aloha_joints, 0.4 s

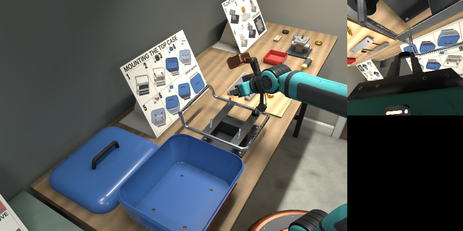R joints 28 -28 130 1 27 -1, 483 -226 127, 69 -37 -63, 46 89 -1, 27. Camera 164 787 786, 41 -69 -60, -86 -51 0
[0.494, -0.492, 2.271, 0.011, 0.469, -0.024, 0.24]

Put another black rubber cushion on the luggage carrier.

[0.442, -0.484, 2.272, -0.006, 0.464, 0.011, 0.16]
